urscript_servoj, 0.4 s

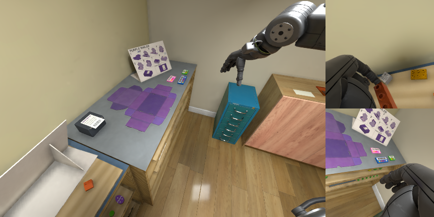R joints -11 123 19 108 104 -53 32, 501 -347 416, 0 0 -100, 100 0 0, 81, tips 13 -10 103, 18 89 104, 3 90 105, -11 90 102, -24 88 86. L joints 84 111 -100 117 45 -72 105, 316 600 181, 13 -1 -99, -10 -99 -1, 28, tips 13 -11 104, 13 -66 105, 5 -38 53, -8 -35 47, -18 -35 43. Torso joints 751. Base. Head -12 43. Camera 131 -14 648, 72 -15 -68, -20 -98 0
servoj([-0.1853, 2.1433, 0.3297, 1.8807, 1.8088, -0.9212, 0.5601]) # right
rq_move(0) # right
set_thumb([0.013, -0.010, 0.103]) # right
set_index([0.018, 0.089, 0.104]) # right
set_middle([0.003, 0.090, 0.105]) # right
set_ring([-0.011, 0.090, 0.102]) # right
set_little([-0.024, 0.088, 0.086]) # right
servoj([1.4619, 1.9294, -1.7524, 2.0340, 0.7819, -1.2603, 1.8308]) # left
rq_move(166) # left
set_thumb([0.013, -0.011, 0.104]) # left
set_index([0.013, -0.066, 0.105]) # left
set_middle([0.005, -0.038, 0.053]) # left
set_ring([-0.008, -0.035, 0.047]) # left
set_little([-0.018, -0.035, 0.043]) # left
set_torso([0.751])
set_base([0.000, 0.000, 0.0000])
set_head([-0.2041, 0.7433])

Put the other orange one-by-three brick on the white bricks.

servoj([-0.1811, 2.1441, 0.3290, 1.8855, 1.8069, -0.9220, 0.5650]) # right
servoj([1.4619, 1.9306, -1.7534, 2.0318, 0.7825, -1.2564, 1.8290]) # left
rq_move(214) # left
set_thumb([0.013, -0.025, 0.102]) # left
set_index([0.014, -0.053, 0.103]) # left
set_ring([-0.009, -0.036, 0.047]) # left
set_base([-0.009, 0.002, 0.0616])
